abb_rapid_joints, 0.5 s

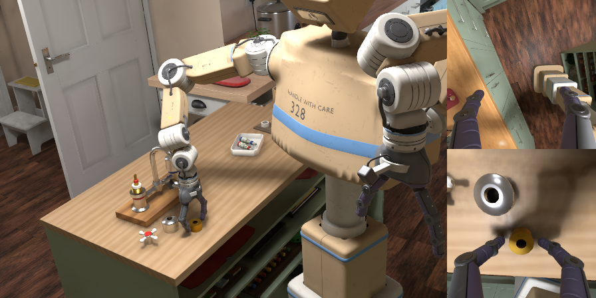R joints 71 57 -118 103 -48 -19 -68, 271 -384 24, 0 0 -100, -94 -33 0, 57, tips 0 -37 146, 0 36 146. L joints -23 145 24 82 -84 50 -161, 366 456 483, 2 0 -100, 0 -100 0, 126, tips 0 75 146, 0 -74 147. Torso joints 670. Base. Camera 968 905 1015, -49 -75 -45, -81 58 -10
T_ROB_R: MoveAbsJ [70.9,57.4,-118.4,103.2,-47.7,-19.2,-68.3], vmax, fine, tool0;
T_ROB_R: g_MoveTo 56.6;
T_ROB_R: Set_thumb [0.0,-36.9,145.7];
T_ROB_R: Set_index [0.0,36.2,146.3];
T_ROB_L: MoveAbsJ [-22.8,145.4,23.6,81.8,-84.2,50.0,-161.3], vmax, fine, tool0;
T_ROB_L: g_MoveTo 126.1;
T_ROB_L: Set_thumb [0.0,74.5,146.0];
T_ROB_L: Set_index [0.0,-74.1,146.5];
Set_torso [669.7];
Set_base [0.0,0.0,0.0];

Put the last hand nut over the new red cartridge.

T_ROB_R: g_MoveTo 39.8;
T_ROB_R: Set_thumb [0.0,-29.4,145.7];
T_ROB_R: Set_index [0.0,27.2,146.4];
